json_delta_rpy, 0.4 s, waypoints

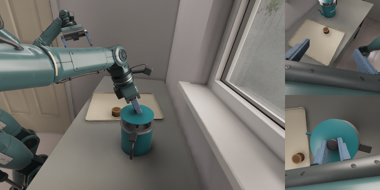R 427 -495 910, 37 -20 -91, -47 -88 0, 26. L 446 -10 1048, -6 -77 -64, -91 30 -27, 110. Base. Camera 102 -804 1200, 66 59 -46, 70 -71 9

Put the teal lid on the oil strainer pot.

{"right": {"position": {"x": -4.2, "y": -12.6, "z": -5.0}, "rotation": {"roll": -0.3, "pitch": 0.3, "yaw": 0.0}, "grip": 0.01}, "left": {"position": {"x": -0.1, "y": 0.1, "z": 0.0}}, "base": {"forward": 0.0, "left": 0.1, "turn_left": 0.0}}
